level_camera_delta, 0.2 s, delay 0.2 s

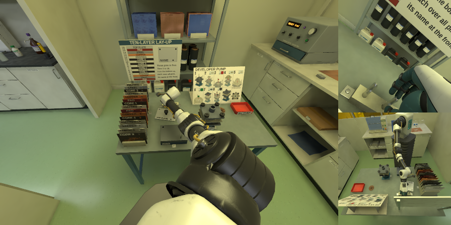R 8 643 761, -1 98 18, -5 -18 98, 21, tips 15 29 124, 21 65 125, 4 64 125, -13 65 122, -28 67 109. Base. Head -52 46. Camera 706, 0 72 69, 100 0 0

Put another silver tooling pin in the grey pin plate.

R500500500500500500487t499507500i500493500m500491500r500490500l500491500 B500500500
